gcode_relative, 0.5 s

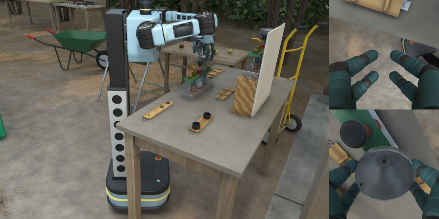R 413 94 1047, 0 0 -100, -36 93 0, 71, tips 19 -43 131, 19 44 131, -19 45 132, -19 -42 131. L 402 361 1009, 0 0 -100, -32 -95 0, 16, tips 18 16 131, 19 -16 131, -19 -16 131, -19 16 131. Base. Camera 117 -1476 1481, 3 89 -46, 100 -2 3

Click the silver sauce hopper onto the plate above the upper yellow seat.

T1 G91 G1 X0.1 Y0.3 Z-0.5 A0.0 B0.0 C0.0 S55.6
